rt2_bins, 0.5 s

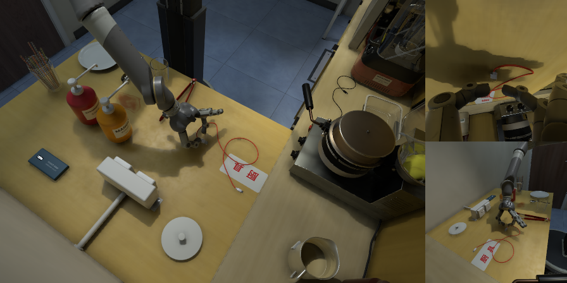R 450 483 38, -20 56 -80, -98 -7 19, 21, tips 0 -23 158, 30 122 160, 0 21 160, -30 122 160. Camera 898 743 902, -45 -21 -87, -52 85 6

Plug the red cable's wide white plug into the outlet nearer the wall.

0 126 128 118 128 128 128 220 128 128 128 128 129 127 128 128 128 128 129 127
